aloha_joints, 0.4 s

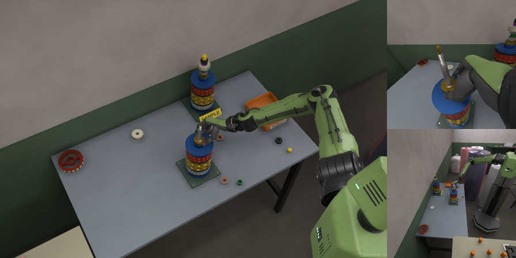R joints -34 74 90 -9 137, 450 -525 235, 54 40 -74, 61 -80 1, 21, tips 15 22 124, 14 73 125, 6 44 67, -10 40 59. Torso joints 805. Base. Camera 465 398 1590, 1 -58 -81, -100 -4 2
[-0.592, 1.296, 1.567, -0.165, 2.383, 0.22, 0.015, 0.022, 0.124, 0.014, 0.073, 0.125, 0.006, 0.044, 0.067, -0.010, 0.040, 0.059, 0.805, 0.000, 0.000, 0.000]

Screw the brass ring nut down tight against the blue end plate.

[-0.588, 1.287, 1.637, -0.331, 2.435, 0.06, 0.020, 0.066, 0.105, 0.023, 0.028, 0.104, 0.006, 0.044, 0.064, -0.010, 0.041, 0.056, 0.805, 0.000, 0.000, 0.000]
